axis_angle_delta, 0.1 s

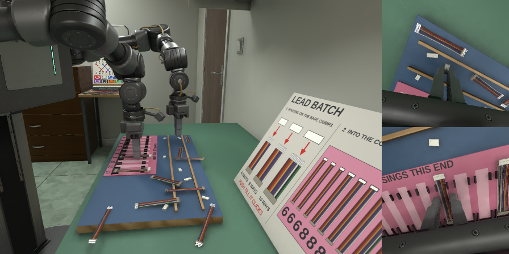R 453 23 36, 1 1 -100, 31 -95 0, 19. L 550 211 61, 0 0 -100, 55 -83 0, 7. Camera 750 -638 339, -16 95 -28, 98 18 2

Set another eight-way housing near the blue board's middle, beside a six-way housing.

right position: 0.0 0.0 0.1; gripper: 2.8
left position: 0.0 0.0 0.0; gripper: 0.0
